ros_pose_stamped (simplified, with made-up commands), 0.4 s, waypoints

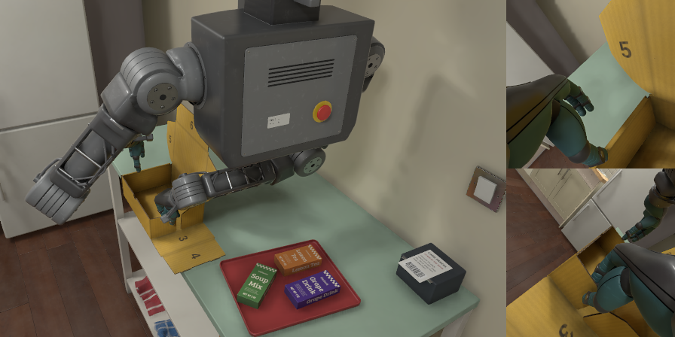R 228 173 50, 17 -17 -97, 95 29 11, 0, tips 15 43 123, 20 56 125, 5 53 125, -12 50 122. L 507 175 96, 7 -11 -99, -92 37 -11, 61, tips 15 -8 124, 21 -84 126, 4 -85 125, -12 -85 121. Base. Camera -738 481 865, 73 -43 -53, -48 -87 5
right_pose: {position: {x: 0.2282, y: 0.1727, z: 0.0502}, orientation: {x: 0.597, y: 0.793, z: -0.017, w: 0.118}}
right_gripper: {position: 0.0000}
right_thumb: {thumb_x: 0.0152, thumb_y: 0.0428, thumb_z: 0.1235}
right_index: {index_x: 0.0197, index_y: 0.0557, index_z: 0.1249}
right_middle: {middle_x: 0.0049, middle_y: 0.0527, middle_z: 0.1247}
right_ring: {ring_x: -0.0124, ring_y: 0.0499, ring_z: 0.1218}
left_pose: {position: {x: 0.5074, y: 0.1751, z: 0.0960}, orientation: {x: 0.555, y: -0.829, z: 0.065, w: 0.000}}
left_gripper: {position: 0.0612}
left_thumb: {thumb_x: 0.0149, thumb_y: -0.0083, thumb_z: 0.1240}
left_index: {index_x: 0.0210, index_y: -0.0843, index_z: 0.1255}
left_middle: {middle_x: 0.0045, middle_y: -0.0848, middle_z: 0.1251}
left_ring: {ring_x: -0.0124, ring_y: -0.0847, ring_z: 0.1213}
base: {forward: 0.0000, left: 0.0000, turn_left: 0.000}

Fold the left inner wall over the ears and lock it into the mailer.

right_pose: {position: {x: 0.2275, y: 0.1711, z: 0.0470}, orientation: {x: 0.597, y: 0.793, z: -0.019, w: 0.119}}
right_thumb: {thumb_x: 0.0175, thumb_y: 0.0710, thumb_z: 0.1093}
right_index: {index_x: 0.0191, index_y: 0.0366, index_z: 0.1161}
right_middle: {middle_x: 0.0050, middle_y: 0.0415, middle_z: 0.1184}
right_ring: {ring_x: -0.0124, ring_y: 0.0507, ring_z: 0.1218}
left_pose: {position: {x: 0.5023, y: 0.1747, z: 0.0748}, orientation: {x: 0.555, y: -0.829, z: 0.065, w: 0.000}}
left_gripper: {position: 0.0599}
left_thumb: {thumb_x: 0.0151, thumb_y: -0.0099, thumb_z: 0.1245}
left_index: {index_x: 0.0210, index_y: -0.0849, index_z: 0.1257}
left_middle: {middle_x: 0.0044, middle_y: -0.0852, middle_z: 0.1252}
left_ring: {ring_x: -0.0125, ring_y: -0.0854, ring_z: 0.1213}
base: {forward: 0.0001, left: 0.0000, turn_left: 0.000}
